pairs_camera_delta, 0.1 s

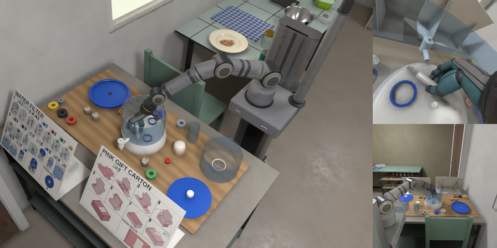R -236 37 1576, -2 77 64, -99 10 -14, 13, tips 13 24 104, 20 49 105, 5 50 105. Base. Camera 1317, 11 -65 -75

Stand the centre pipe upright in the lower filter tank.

position x=+0 y=-3 z=-1 grip=-13 thumb thumb_x=+1 thumb_y=+12 thumb_z=-3 index index_x=-1 index_y=-5 index_z=-1 middle middle_x=+0 middle_y=-7 middle_z=-3 | base forward=+0 left=+0 turn_left=+0.0
